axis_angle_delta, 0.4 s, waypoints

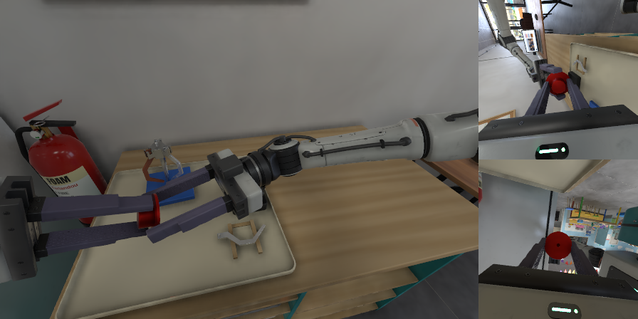R 359 104 206, -34 94 -10, -94 -34 0, 63. L 353 119 212, 31 -87 -38, -13 35 -93, 45. Base. Camera 155 -10 472, 77 -9 -63, -12 -99 0

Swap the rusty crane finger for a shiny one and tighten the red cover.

right position: 0.0 0.0 0.0; rotation: 0.52 -0.69 0.51 0.5; gripper: 8.8
left position: 0.0 0.1 -0.1; rotation: 0.32 -0.93 0.19 0.1; gripper: 0.0
base: 0.0 0.0 0.0
